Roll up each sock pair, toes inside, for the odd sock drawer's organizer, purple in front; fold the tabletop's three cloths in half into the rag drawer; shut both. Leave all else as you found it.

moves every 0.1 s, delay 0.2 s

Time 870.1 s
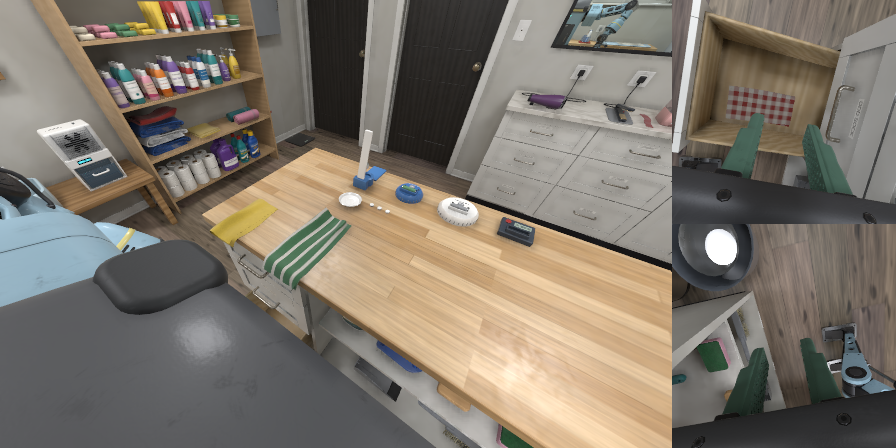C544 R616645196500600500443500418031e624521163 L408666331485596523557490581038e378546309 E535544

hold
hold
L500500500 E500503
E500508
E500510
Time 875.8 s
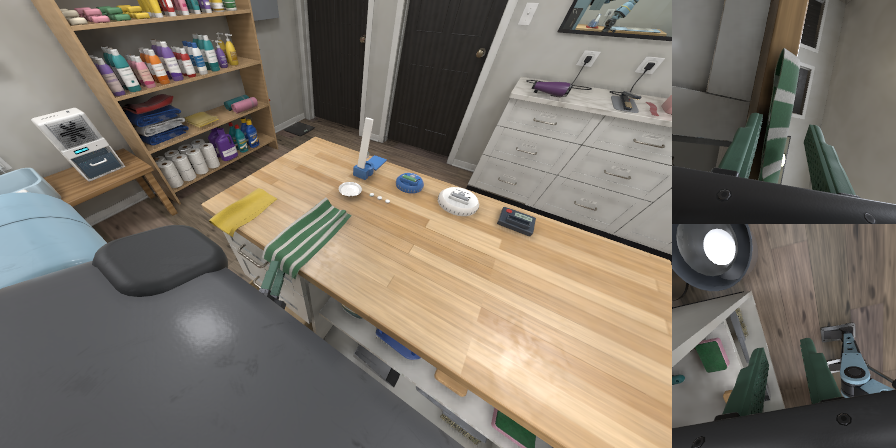C546 R615644196500600500443500418031e623520163 L463631338521476595485403479039e389599289 E535546

L498494499498500501500
L498494499497500502496
L499495500496500503500
L499495501494500505494
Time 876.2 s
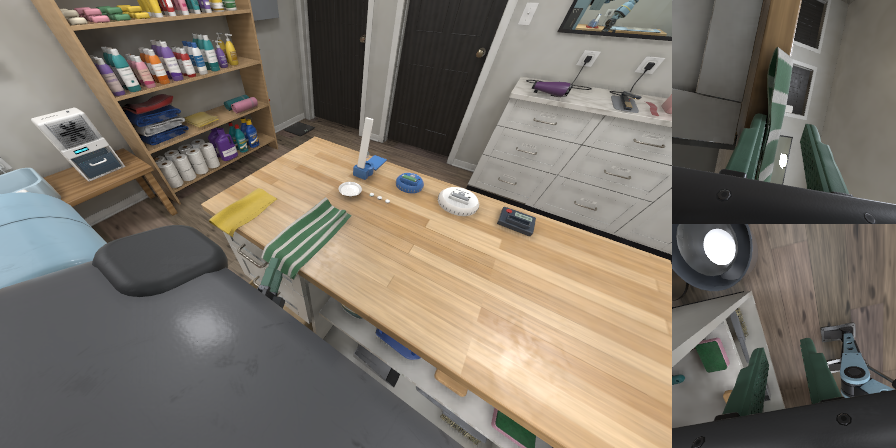C546 R615644196500600500443500418031e623520164 L463628338521479595486403481030e387597290 E535546

L500496502493500505500
L501497503492500505495
L501499504493500505500
L501501504494500504494
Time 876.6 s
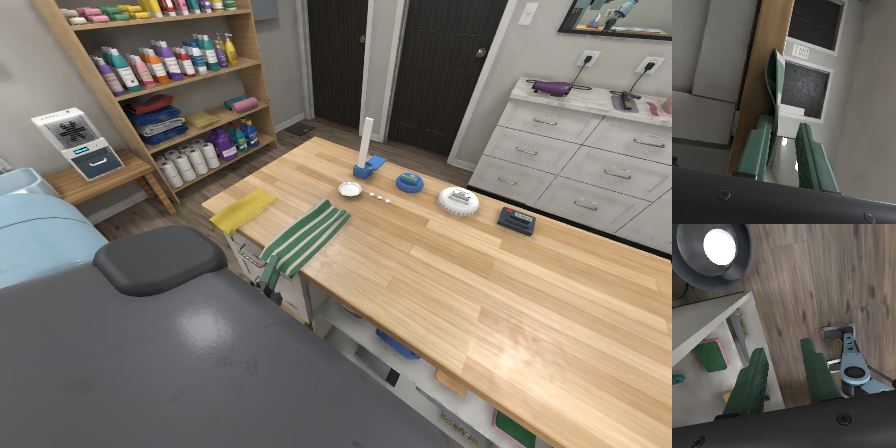C546 R615644196500600500443500418031e623520164 L462627339522490597494401491019e385592292 E535546

L501502503
L501502501499500501496
L501502500
L500502500500500500495
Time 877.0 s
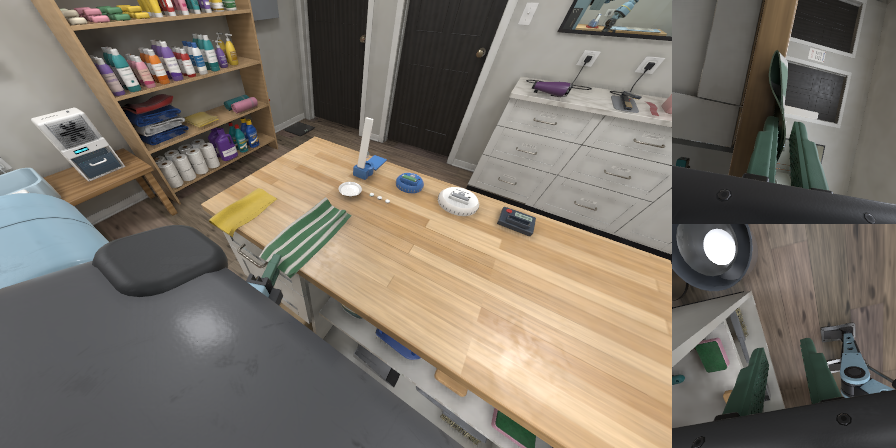C546 R615644196500600500443500418031e623520163 L463627340522496597498400497007e384591293 E535546

L500503500
L501504500
hold
hold
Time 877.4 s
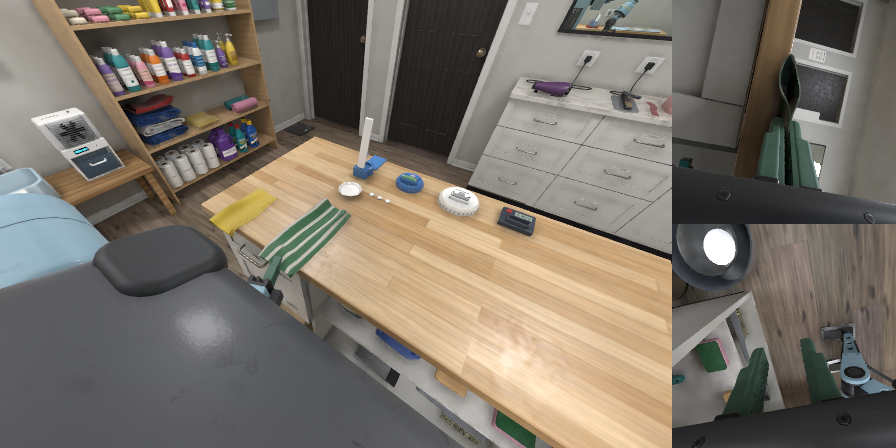C546 R615644196500600500443500418031e623520164 L463629340522496597498400497003e384592293 E535546

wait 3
L501499501497500502500
L502498503494500504500
L503496505490500507500
L504495507487500509500
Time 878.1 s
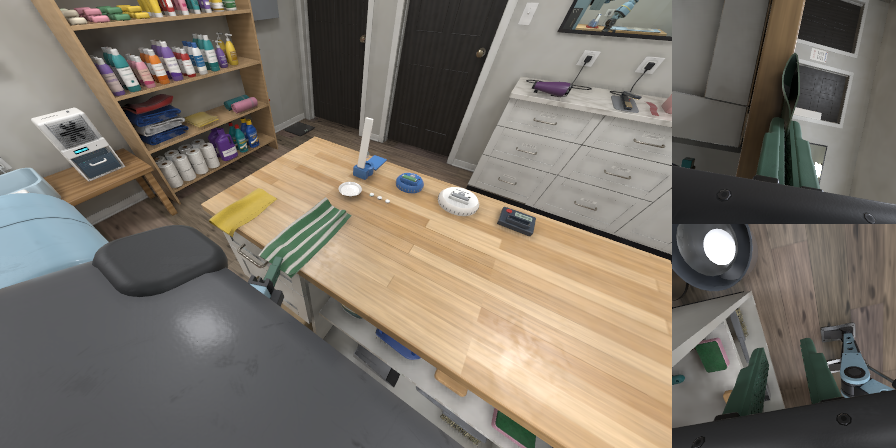C546 R615644196500600500443500418031e623520164 L463629340522498597499400499003e384591293 E535546

L506493509487500510500
L507491512487500510500
L508489514488500509500
L510486517489500508500
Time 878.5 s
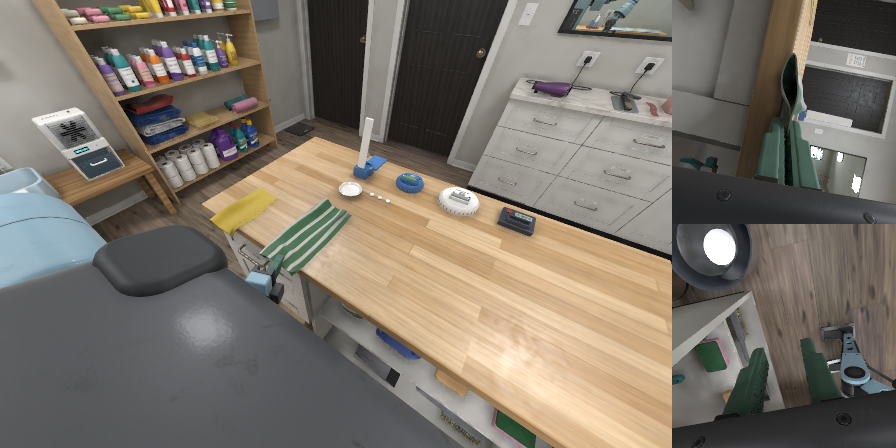C546 R615644196500600500443500418031e624520164 L464628341520525595515404522003e383584299 E535546

L512486520490500508500
L513484523491501507500
R501501500 L508494514486500510500e509493517
L505492509485500510500
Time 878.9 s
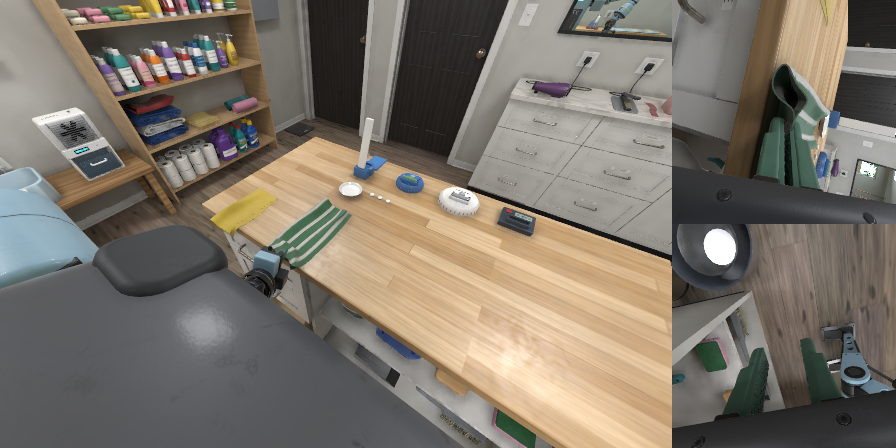C546 R615644196500600500443500418031e623520164 L467624346515545588528413540003e385580305 E535546

L505491508485500510500
L506490508486500510500
L506487509486500510500
L506484509486500509500
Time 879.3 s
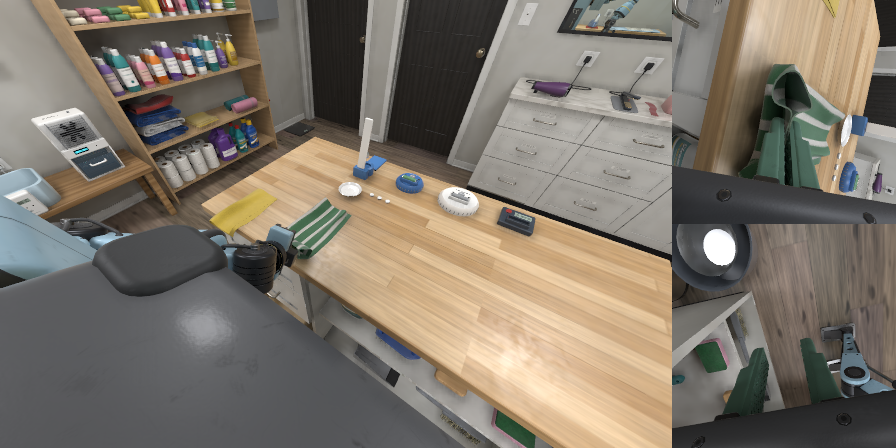C546 R615644196500600500443500418031e624520164 L470620351507565576540428557003e390579312 E535546

L506482509487500508500
L506482508488500508500
L505481508488500509500
L505480508488499509500e526496520
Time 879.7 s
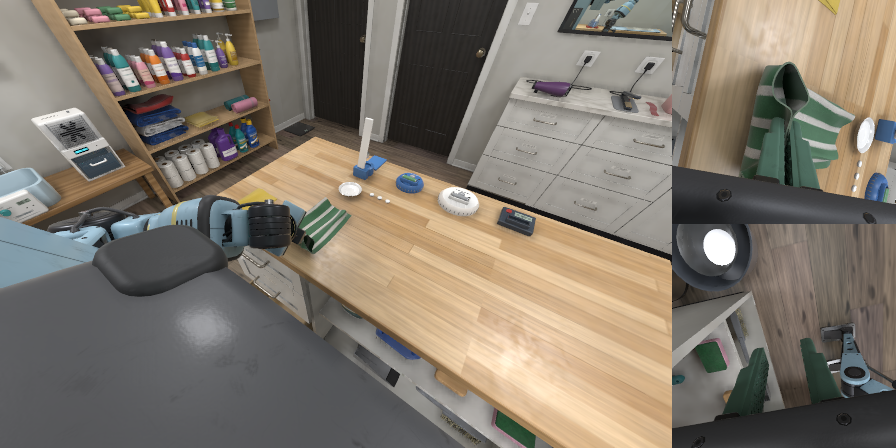C546 R615644196500600500443500418031e624520164 L473613355498579562548447570003e399581318 E535546

L504478506489499507500e521487520
L501476504491500505500e513482516
L498473501493501503500e506477513
L497472500494500502500e501470513
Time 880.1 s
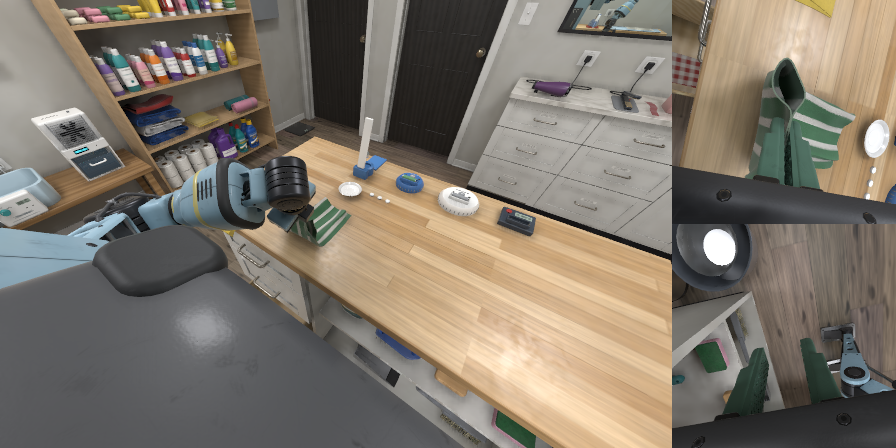C546 R615644196500600500443500418031e623520163 L475605357489586549553464577003e407578325 E535546

L496471500494500502500e499465512
L497471500494500502500e499464510
L497472499494500502500e500465508
L496471499494501501500e498467505
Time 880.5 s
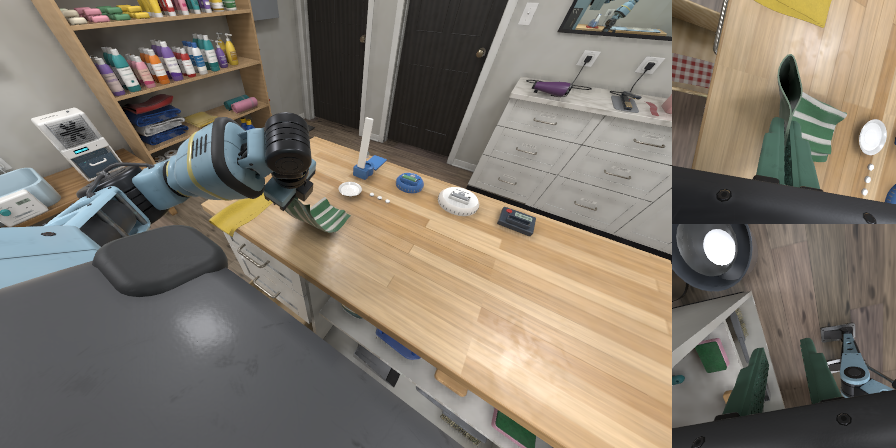C546 R615644196500600500443500418031e623519164 L473591358485591540555474579003e408562331 E535546

L494473497495501501500e496472502
L491475494496500500500e491475498
L488479491497500499500e488479495
L486480490497500499500e485482493
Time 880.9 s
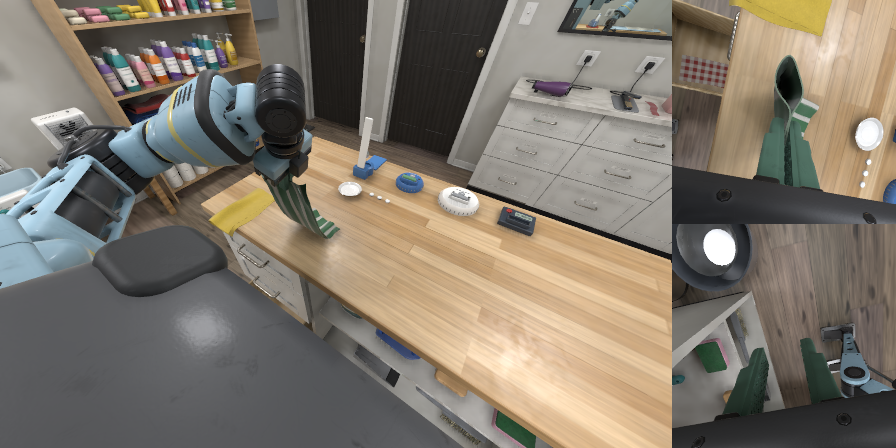C546 R615644196500600500443500418031e623519163 L471579357483593533556482581003e406549332 E535546

L485481488497501499500e485485492
L485480488498501499500e485485491
L485482489497500499500e484485490
L484482489497500499500e484486489
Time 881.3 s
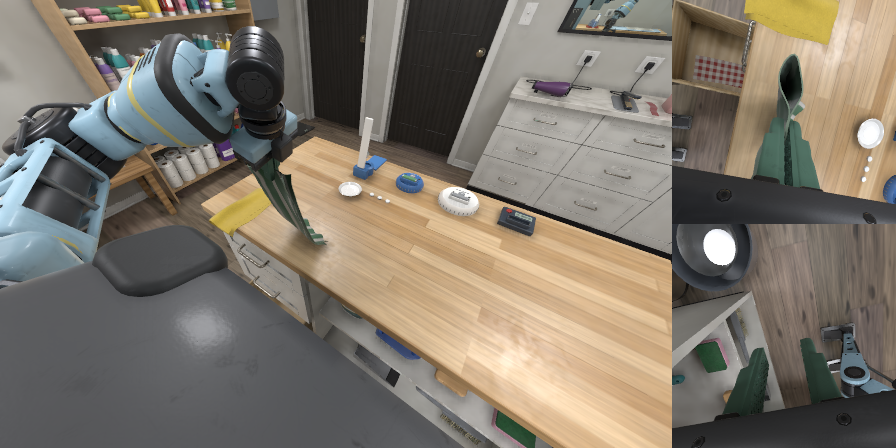C546 R615644196500600500443500418031e623519164 L465570352485595529557484581003e399542329 E535546

L482488489
L480495489499500499500
L478501489500500499500
L477505490500500499500
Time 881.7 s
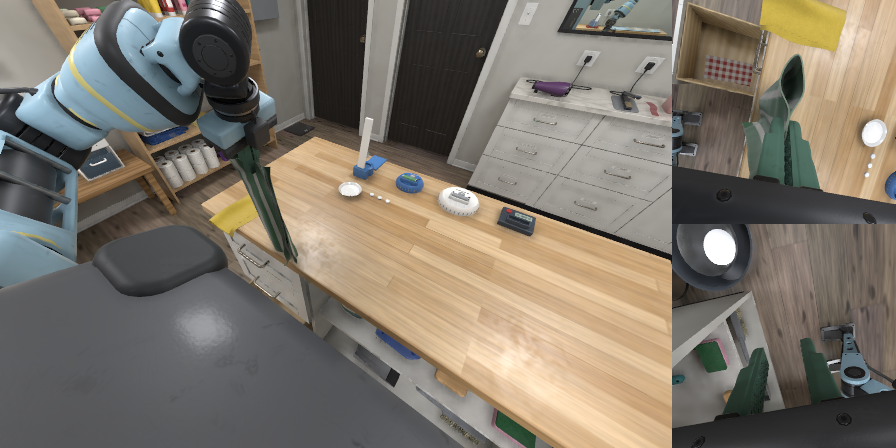C546 R615644196500600500443500418031e623520164 L458564348487595527556485581003e392538323 E535546

L476507490500500499500
L476507489
L476507490501500499500
L476508492
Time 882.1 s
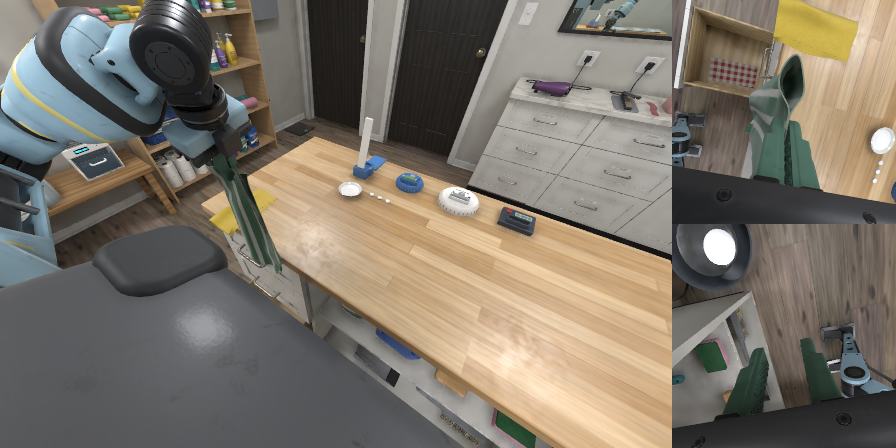C546 R615644196500600500443500418031e623520164 L448566343489596527556484581003e381540313 E535546

L475512496
L473515501500500501500
L473517504
L473518506501500501500
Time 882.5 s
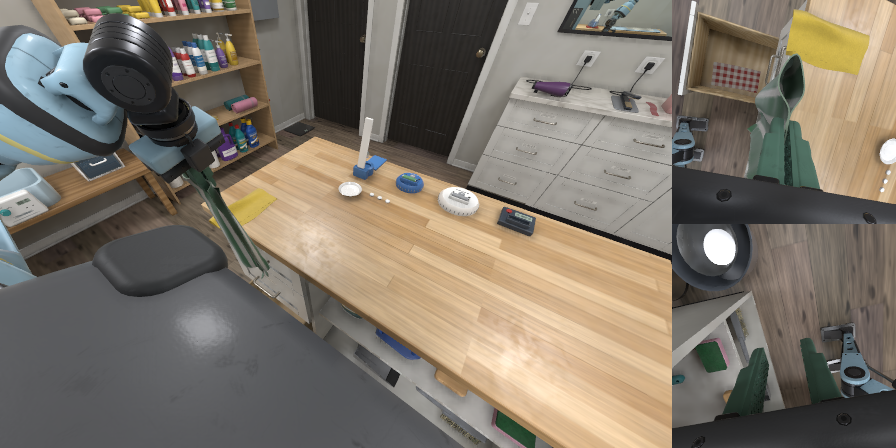C546 R615644196500600500443500418031e623520164 L437571340489595528556483581003e372542300 E535546

L473518507501500502500e486505473
L472519507e488506474
L472519508
L472519508501499501500
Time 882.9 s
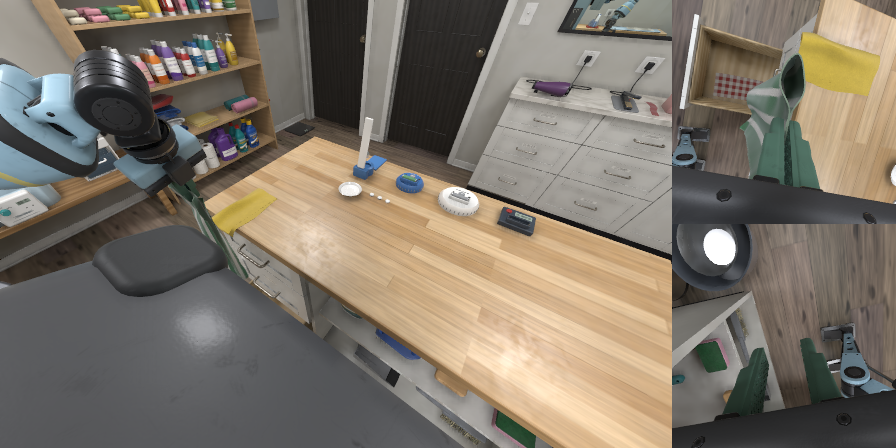C546 R615644196500600500443500418031e623519163 L425579343487595528557483581003e366544288 E535546

L472520507501499502500
L474519505500500502500
L476522504500500502500
L479526502500500503500e496501485
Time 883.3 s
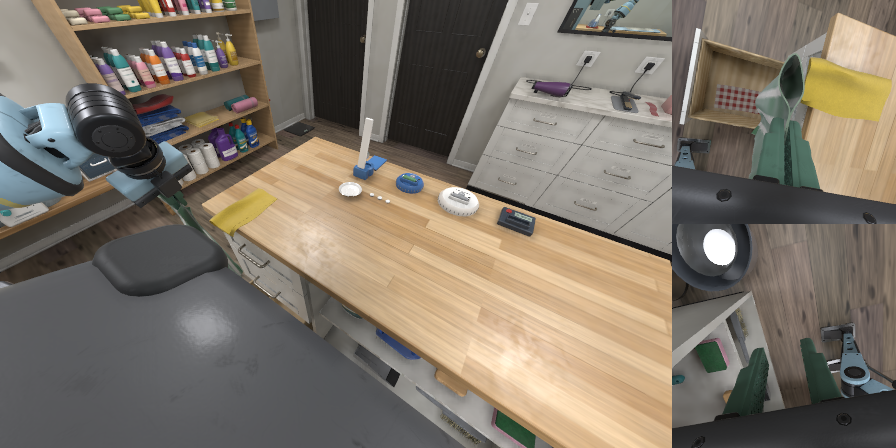C546 R615644196500600500443500418031e624520163 L414587346486595529556484581003e363544281 E535546

L480529500500499503500e498501489
L482531498499499503500e497499490
L482531497499500503500e498498492
L482532497500500503500e500499495
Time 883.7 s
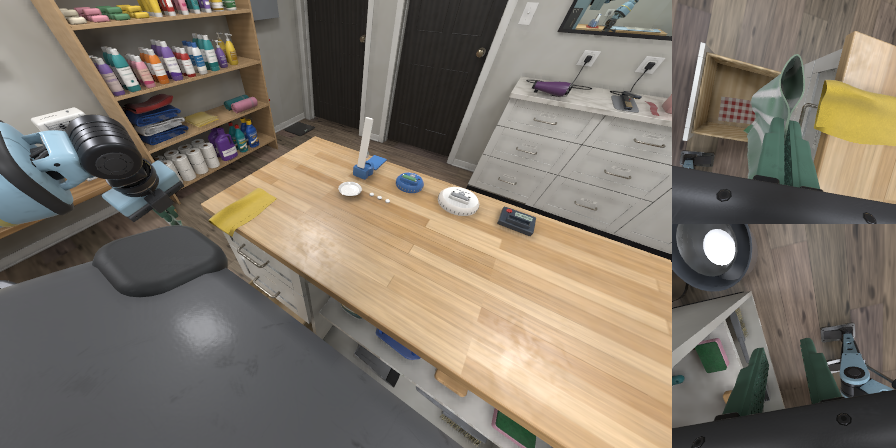C546 R615643196500600500443500418031e623519163 L403599347482594528556486582003e361543273 E535546

L482531498500500503500e499500495
L482531498500500503500
L482531498499500503500
L483531496499499503500
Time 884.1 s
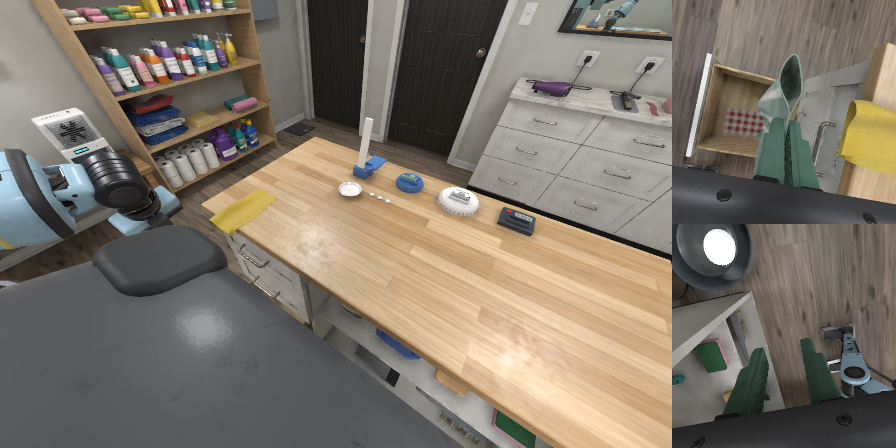C546 R615644196500600500443500418031e623520164 L395613346477593528557490581003e361543272 E535546

L485530492499499503500
L487530488499500503500e500503500
L488530484499500502500e499505496
L490529481498500501500
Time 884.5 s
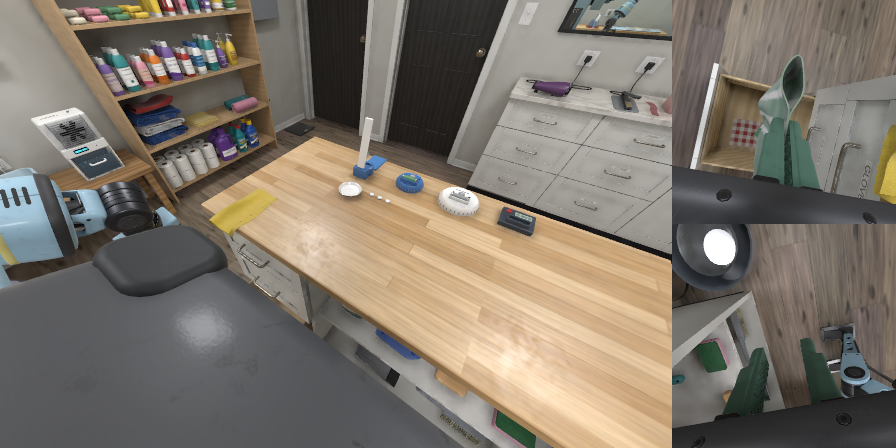C546 R615644196500600500443500418031e623519163 L388627343473593526557493582003e361542273 E535546

L490528480498500501500
L490529480498500501500
L490529481498500501500e500504501
L491527483498500501500e500505502
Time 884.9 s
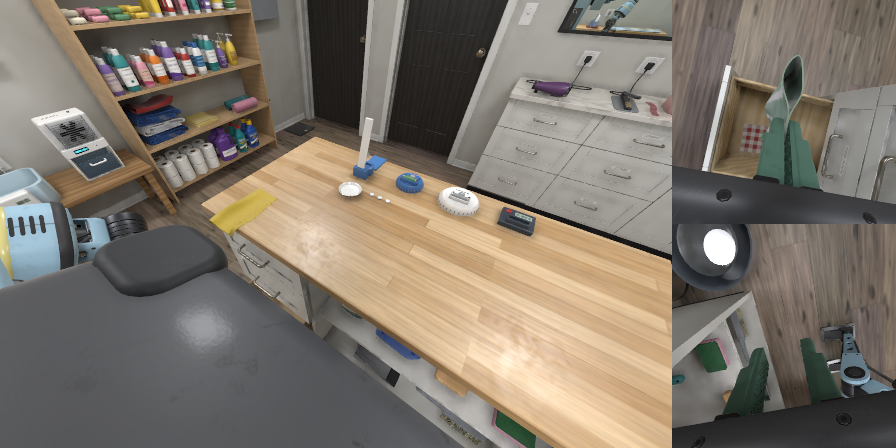C546 R615644196500600500443500418031e623520164 L383640335471593524557496582003e361543272 E535546

L495516489
hold
hold
hold
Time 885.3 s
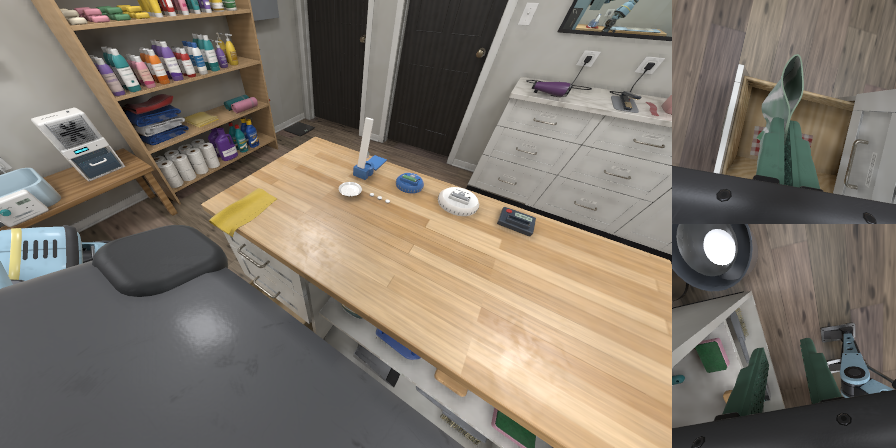C546 R615644196500600500443500418031e624520164 L380649329470593522557499582003e361545273 E535546

L498505497
L496510494499500501500
L497507495e501498506
Le501497504
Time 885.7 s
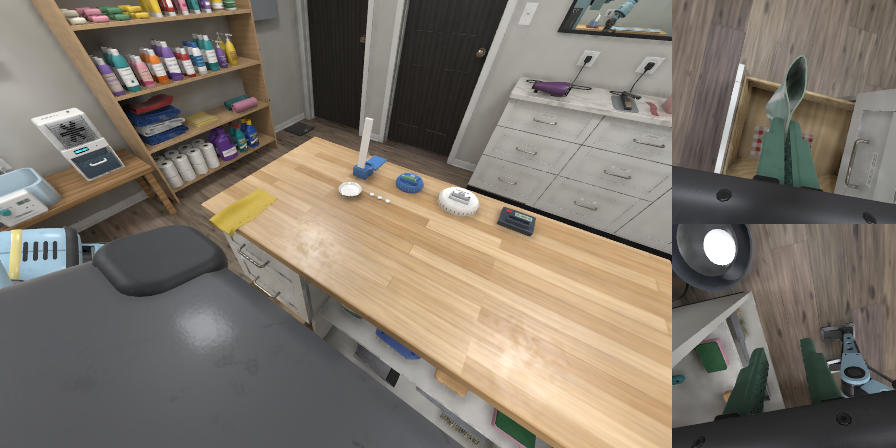C546 R615644196500600500443500418031e623520164 L380649328470593522557499582003e361545273 E535546

L500500500
hold
hold
hold
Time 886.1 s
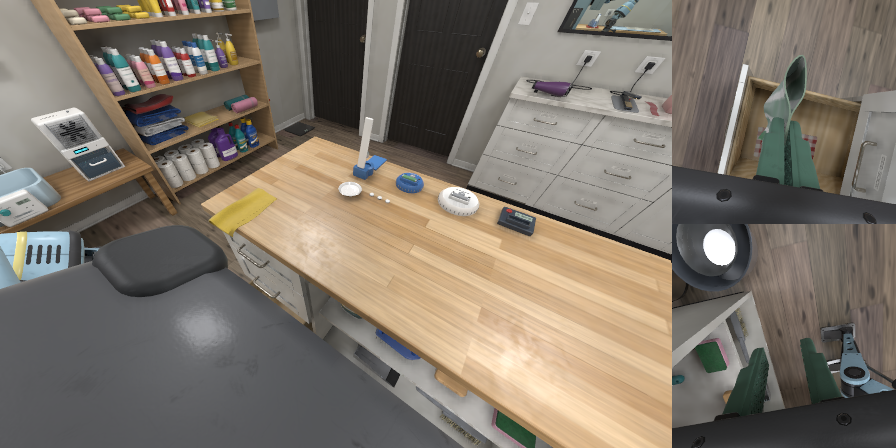C546 R615644196500600500443500418031e623519164 L379651327469593521557500582003e361544275 E535546

hold
hold
hold
hold
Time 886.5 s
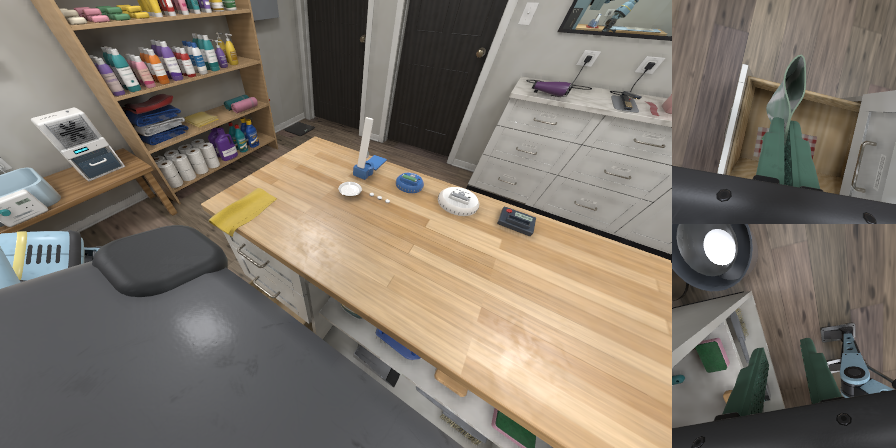C546 R615643196500600500443500418031e623519164 L379651327469593521557500582003e362544275 E535546

hold
hold
hold
hold
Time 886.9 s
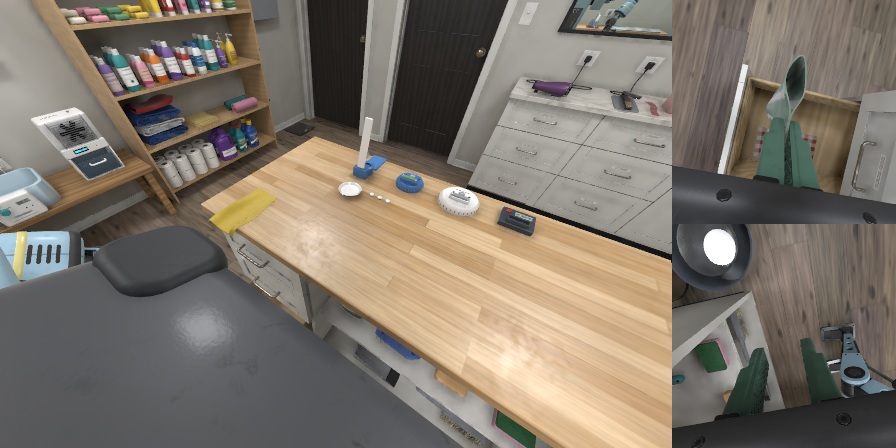C546 R615643196500600500443500418031e623519164 L379651327469593521557500582003e362544275 E535546

hold
hold
hold
hold
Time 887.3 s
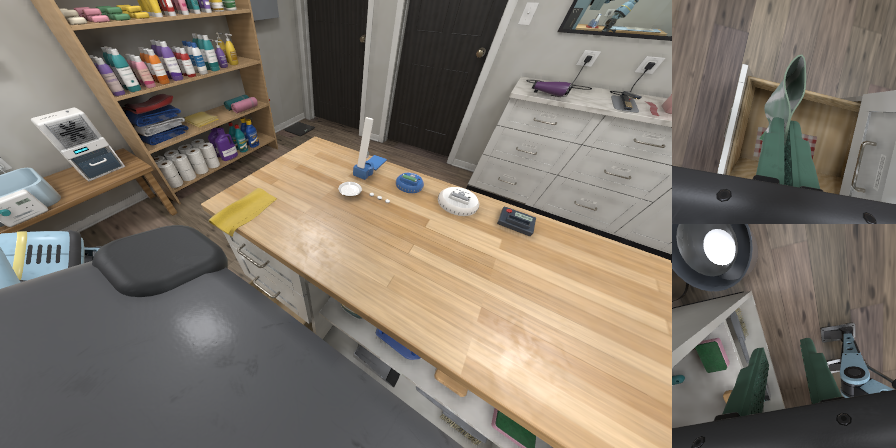C546 R615643196500600500443500418031e623519164 L379651327469593521557500582003e362544275 E535546

hold
hold
hold
hold
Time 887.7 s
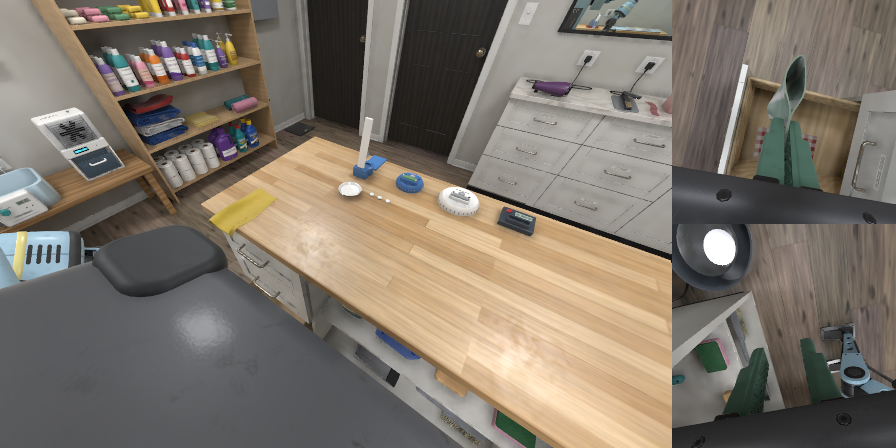C546 R615643196500600500443500418031e623519164 L379651327469593521557500582003e362544275 E535546

hold
hold
R500502500 L500502500e501497505
R499506499e501506502 L499506499e504493513
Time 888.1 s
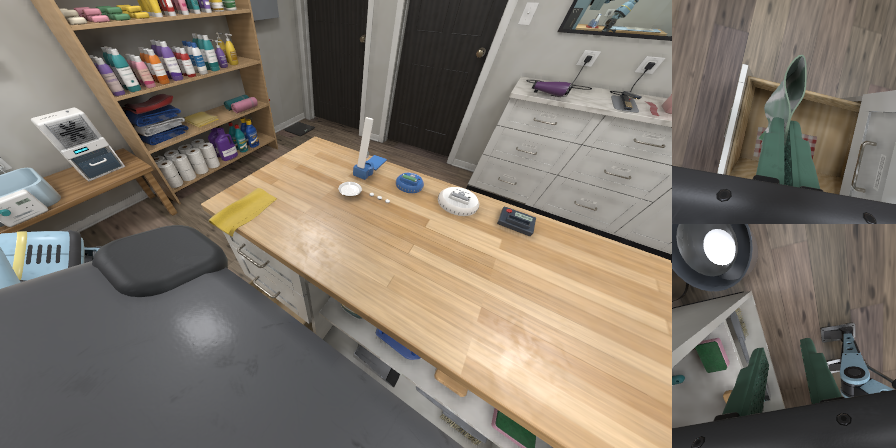C546 R615643196500600500443500418031e623519164 L379651327469593521557500582003e362544275 E535546

R499511499e502509504 L499510499e507493518
R499514499499500501500e502512505 L500513500e508498518
R500516500e502515505 L500516500e508504516
R500519500e502518505 L500519500e508508516
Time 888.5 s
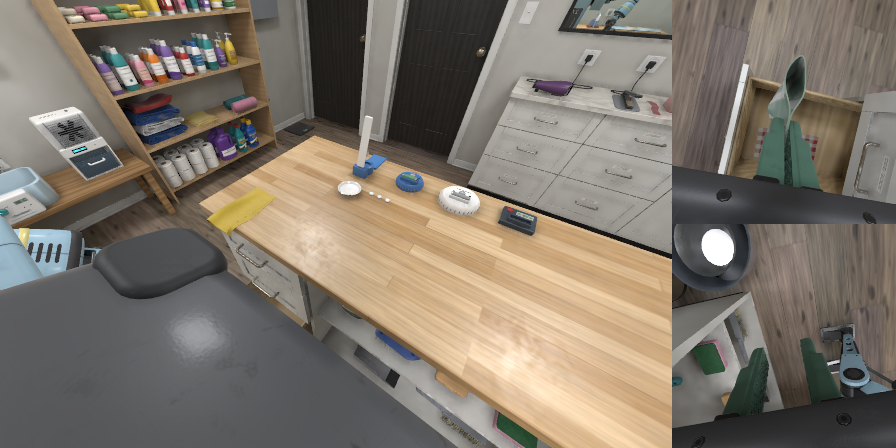C546 R614644194500600499443499418031e623520163 L378651325469593521557500582003e363538280 E535546

R500523500e503522503 L500522500e509511517
R500526500e503526501 L500525500e509514519
R500524500e503524501 L500524500e508516516
R500519501e501518502 L500519501e506514510
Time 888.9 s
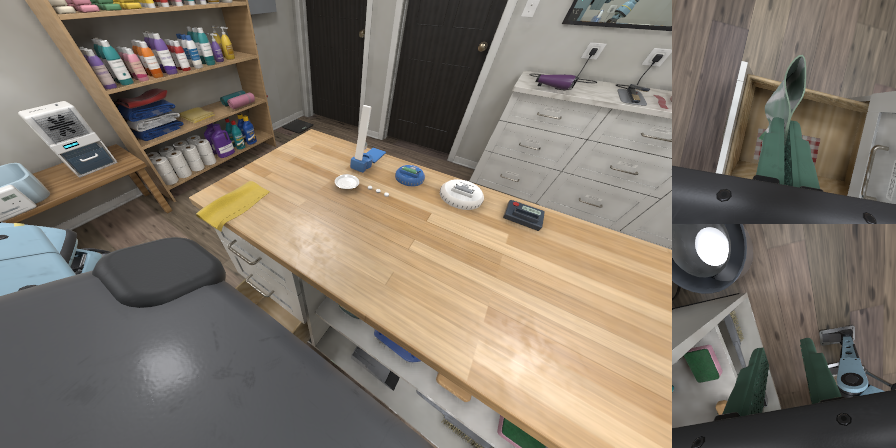C546 R611643190499600499443499418031e622518161 L375650321469593521557500582003e363533282 E535546

R500519501e501518502 L500519500500500501500e505515508
R500520500e501519503 L500520500e505517508
R501520500e501519503 L501520501e505516508
R501522500e502522501 L501523500e505517509
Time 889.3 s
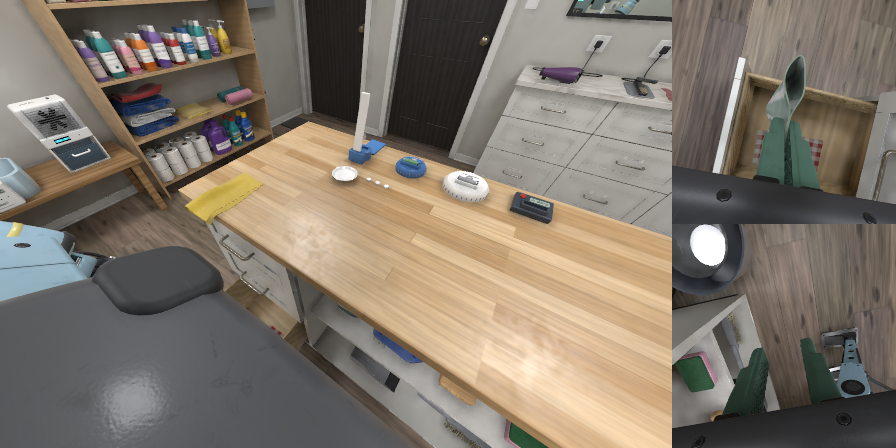C546 R609643187499600499443499418031e621518159 L373650318469593521557501582003e364529285 E535546

R500521500e502521501 L501521500e505517508
R500519501e501519502 L500519501e504515506
R500520500e501520502 L500520501e504516507
R500522500e502522501 L500522500e505517508
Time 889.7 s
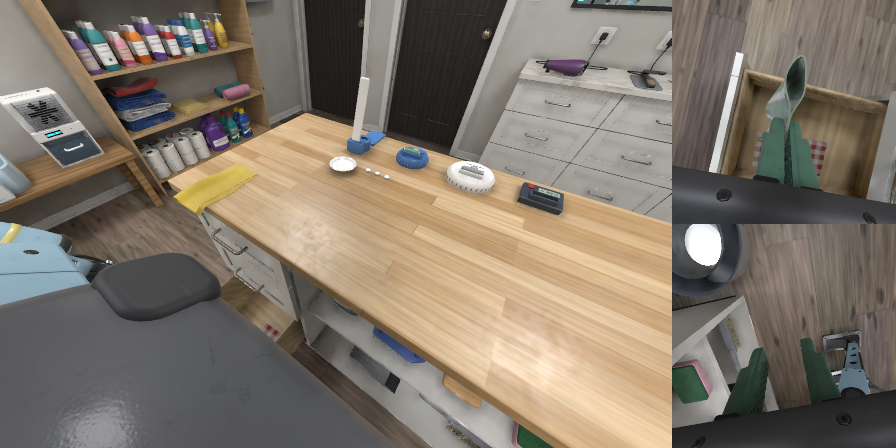C546 R608642185499600499443499418031e620518157 L372649316469593521557501582003e365528287 E535546

R500523500e502523500 L500523500e505519509
R501522500e502521501 L500521500e504518507
R500520500e502519502 L500519500e504516506
R500521500e502521501 L500521500e504518507
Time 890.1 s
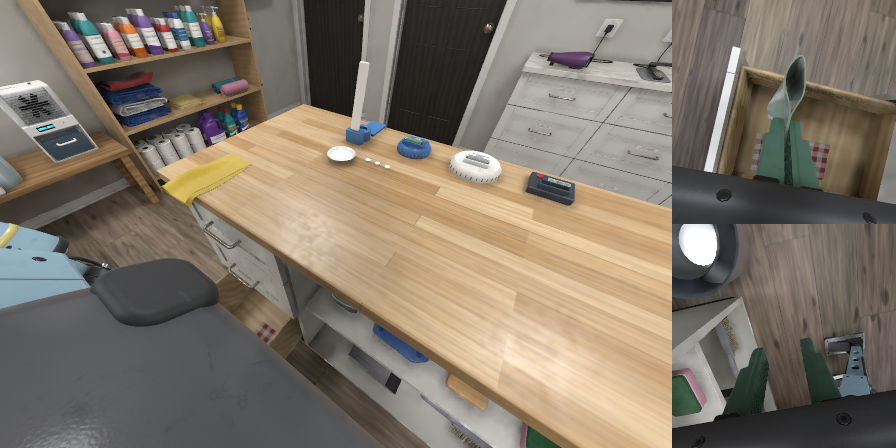C546 R606642183499600499443499418031e619518156 L370649314469593521557501582003e366527288 E535546

R500520501e502521500 L500521501e504518507
R500517501e501517501 L500518501e504515506
R500519500e501518502 L500519500e505516506
R500522500e502521503 L500521500500501500500e505518507
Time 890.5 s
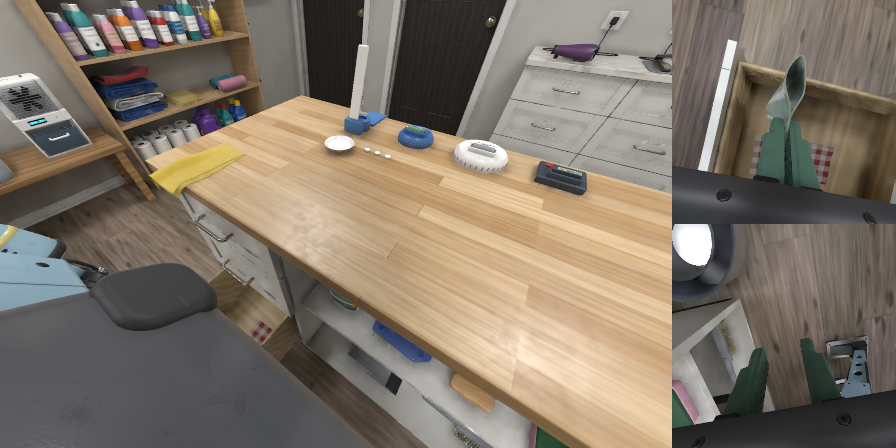C546 R605642181499600499443499418031e618518155 L369650312469593521557501582003e366526289 E535546

R500522500e502521503 L501522500e505519507
R500522500e502522502 L500522500e505520508
R500522500e502522502 L500522500e505519508
R500520500e502519503 L500520500e505518507
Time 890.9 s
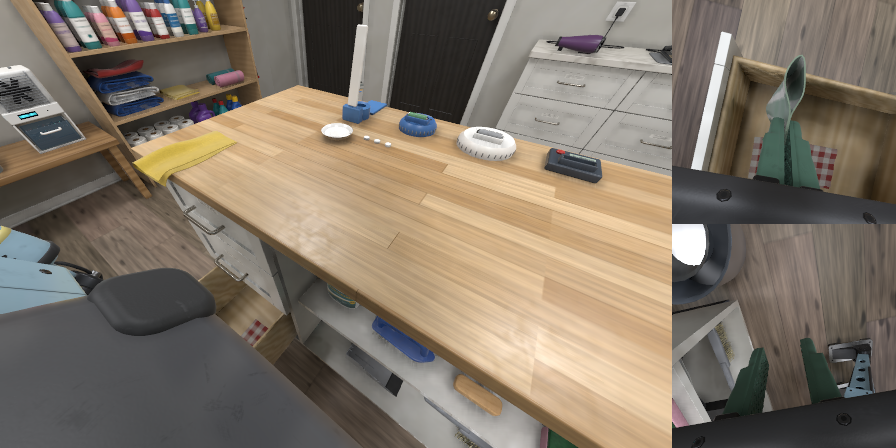C546 R603641179499600499443499418031e618517153 L367649309469593521557501582003e367524290 E535546

R501520500e502519503 L501520500e506518507
R501521500e502520503 L500521501e506519508
R500522500e502521503 L500522500e506520508
R500521501e502520504 L500521500e507519508
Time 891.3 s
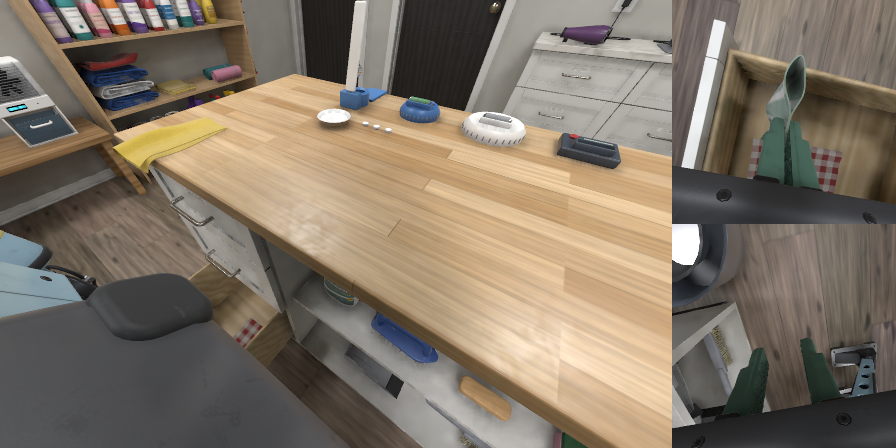C546 R602640176499600499443499418031e617515152 L365648307469593521557501582003e367522290 E535546

R500520501501500499500e502519504 L500520500e507518508
R500518500e501517505 L500518501e507516508
R500514500e500513506 L501515501e508513507
R500511500e500509505 L500511500500500499500e507510507
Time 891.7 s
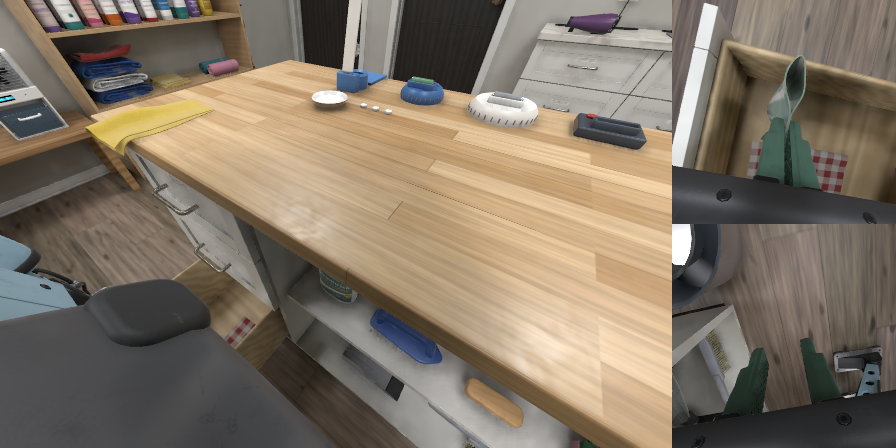C546 R599638173500600500443500418031e615512150 L363645304469593521557501582003e368519290 E535546

R500507500e500506503 L500507500e505506506
Le503503504
hold
hold
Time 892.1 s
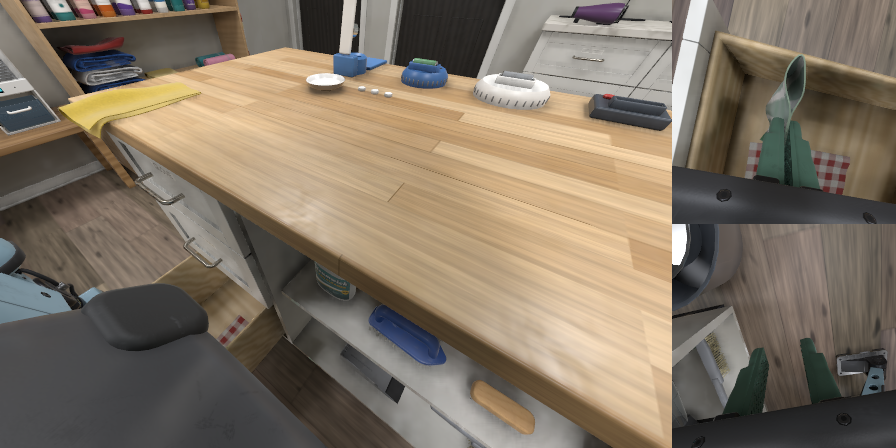C546 R598635171500600500443500418031e613508150 L362642302470593521557500582003e369514291 E535546

R500501500
hold
hold
hold
